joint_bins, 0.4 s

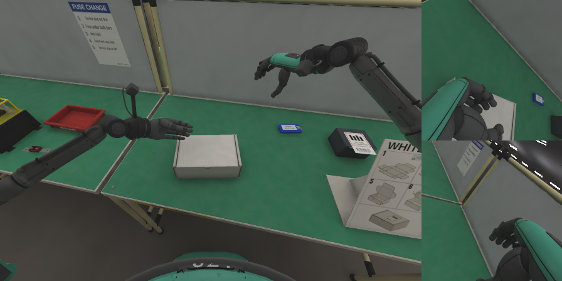R joints 52 48 -35 98 68 -56 -4, 598 -185 298, 28 19 -94, 77 54 34, 68, tips 15 5 124, 21 88 125, 4 89 125, -12 89 122, -28 91 109. L joints 33 54 -44 109 77 -39 87, 495 77 191, -1 -96 -28, -81 -15 56, 32, tips 15 -26 123, 21 -72 125, 4 -75 125, -12 -75 122, -28 -77 109. Torso joints 324. Base. Head 0 46. Camera 103 0 578, 66 0 -75, 0 -100 0

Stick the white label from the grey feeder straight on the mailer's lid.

128 128 128 128 128 128 128 182 128 128 128 128 128 128 128 128 128 128 128 128 128 128 128 133 111 125 127 110 108 197 66 128 128 129 128 130 128 128 129 128 128 131 128 128 130 128 128 128 128 128 128 128
